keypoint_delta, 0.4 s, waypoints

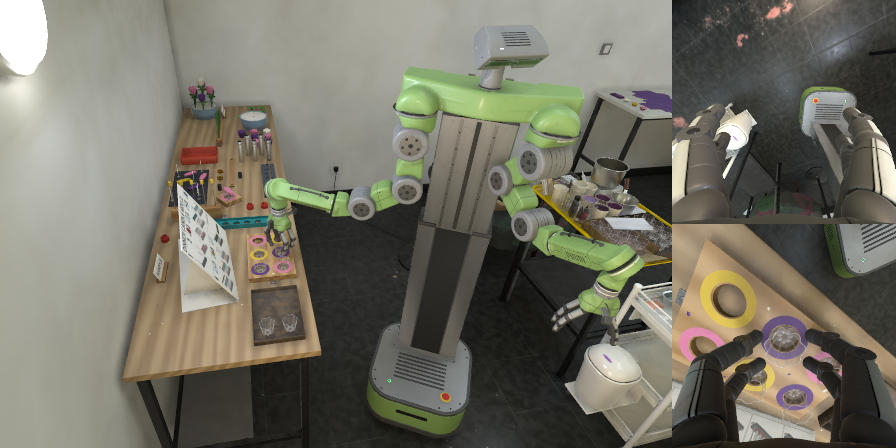R -180 1060 1322, 0 100 0, 76 0 -65, 46, tips 19 -31 147, 18 31 147, -18 31 147, -18 -31 147. L 737 933 815, 0 100 0, -95 0 31, 126, tips 18 74 147, 18 -74 147, -18 -74 147, -18 74 147. Base. Camera 1122, 2 58 81, 100 -4 0

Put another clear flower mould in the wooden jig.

R502461471498499503505499498t500500500i500501500m500500500r500500500 L500500500500500500500500500 B500500500
